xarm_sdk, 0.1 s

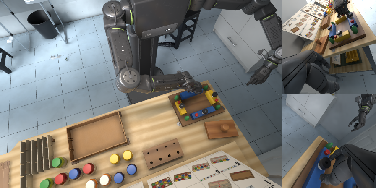R 402 132 40, 0 0 -100, 9 100 0, 21, tips 13 19 105, 13 67 106, 5 37 62, -8 33 55, -18 33 49. L 473 468 74, 0 0 -100, -51 86 0, 26, tips 13 -12 105, 13 -65 105, 5 -37 62, -8 -33 55, -18 -33 50. Base. Camera 695 -290 845, -42 14 -90, 33 94 -1
right.set_servo_cartesian([401.7, 132.1, 40.2, -179.9, 0.0, 174.6])
right.set_gripper_position(217)
right.move_thumb(12.9, 18.6, 104.7)
right.move_index(13.2, 66.5, 106.2)
right.move_middle(4.8, 36.9, 62.1)
right.move_ring(-8.3, 33.3, 54.9)
right.move_little(-18.2, 33.1, 49.4)
left.set_servo_cartesian([473.1, 468.3, 74.0, -179.9, -0.2, -149.4])
left.set_gripper_position(273)
left.move_thumb(12.8, -12.4, 104.6)
left.move_index(13.0, -65.4, 104.9)
left.move_middle(5.4, -36.5, 62.1)
left.move_ring(-8.1, -33.4, 55.4)
left.move_little(-17.7, -32.7, 49.8)
base.move(0.0, 0.0, 0.0)

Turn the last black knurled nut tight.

right.set_servo_cartesian([419.0, 143.4, 39.3, -179.9, 0.2, 174.2])
right.set_gripper_position(183)
right.move_thumb(12.4, 18.2, 104.7)
right.move_index(12.0, 60.3, 105.8)
right.move_middle(4.7, 37.0, 61.4)
right.move_ring(-8.3, 33.3, 54.7)
right.move_little(-17.9, 33.1, 49.2)
left.set_servo_cartesian([473.8, 465.2, 75.5, -180.0, -0.1, -149.4])
left.move_thumb(12.9, -11.7, 104.6)
left.move_middle(5.4, -36.6, 62.2)
left.move_ring(-8.1, -33.5, 55.5)
left.move_little(-17.9, -33.2, 49.4)
base.move(0.1, -0.1, 0.0)
